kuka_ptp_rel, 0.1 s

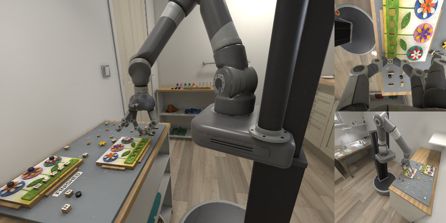R joints 41 23 65 136 -47 43 24, 408 118 100, 3 2 -100, 96 28 4, 12, tips 0 -20 176, 30 114 166, 0 16 178, -30 110 169. Torso joints 726. Base. Camera -38 593 401, 52 -79 -32, -84 -54 -5

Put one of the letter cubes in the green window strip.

PTP_REL {A1 0.46, A2 1.89, A3 1.43, A4 -0.23, A5 -2.23, A6 1.00, A7 -8.31}
GRIP(0.0)
SET_torso({t1 1.1})
